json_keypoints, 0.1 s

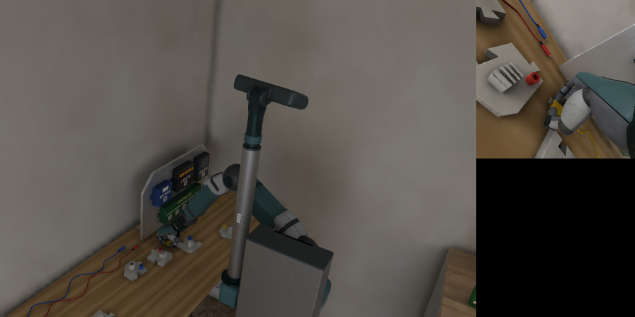R 205 633 818, 21 0 -98, -4 100 0, 6, tips 17 31 107, 18 61 108, 6 43 74. Base. Camera -1116 -301 2020, 81 40 -42, 48 -87 11
{"arm": {"points": [180.2, 632.3, 935.0, 205.6, 619.7, 817.7, 204.5, 646.1, 817.6], "thumb": [17.3, 30.7, 106.5], "index": [17.9, 60.9, 107.9], "middle": [6.5, 43.5, 74.1]}, "base": [0.0, 0.0, 0.000]}

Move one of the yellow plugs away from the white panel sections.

{"arm": {"points": [180.3, 632.4, 935.1, 205.5, 623.0, 817.8, 204.8, 643.0, 817.7], "thumb": [18.3, 43.7, 100.5], "index": [19.9, 48.9, 100.9], "middle": [6.5, 43.5, 71.1]}, "base": [0.1, 0.0, 0.000]}
